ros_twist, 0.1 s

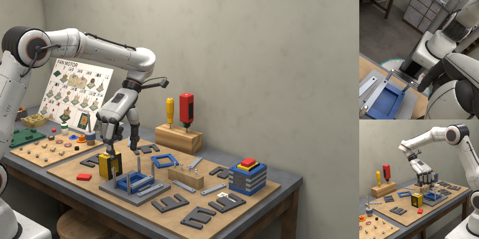R 502 -73 934, -1 -6 -100, -100 4 1, 42, tips 21 23 177, 22 111 178, 9 61 105, -14 57 93, -31 55 85. Base. Camera -415 -1049 1496, 73 59 -33, 62 -78 -2

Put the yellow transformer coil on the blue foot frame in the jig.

twist: {linear: {x: 0.034, y: 0.202, z: -0.052}, angular: {x: 0.14, y: 0.06, z: -0.08}}
gripper: {position: 0.053}
thumb: {thumb_x: 0.000, thumb_y: 0.000, thumb_z: 0.000}
index: {index_x: 0.000, index_y: 0.000, index_z: 0.000}
middle: {middle_x: 0.000, middle_y: 0.000, middle_z: 0.000}
ring: {ring_x: 0.000, ring_y: 0.000, ring_z: 0.000}
little: {little_x: 0.000, little_y: 0.000, little_z: 0.000}
cmd_vel: {linear: {x: 0.000, y: 0.000}, angular: {z: 0.00}}
